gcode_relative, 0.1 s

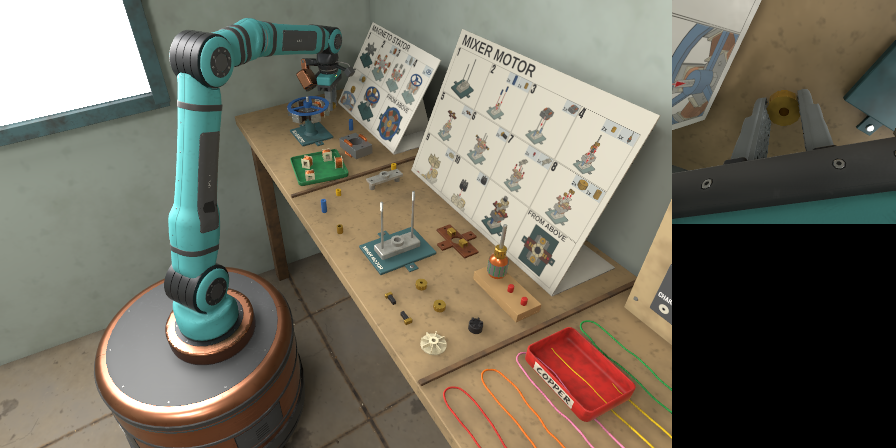R 424 652 45, 0 0 -100, -31 -95 0, 27. Camera 545 -952 802, -7 78 -63, 100 3 -7

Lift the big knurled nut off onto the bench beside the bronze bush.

G91 G1 X0.3 Y0.3 Z-5.2 A0.0 B0.0 C0.0 S0.0
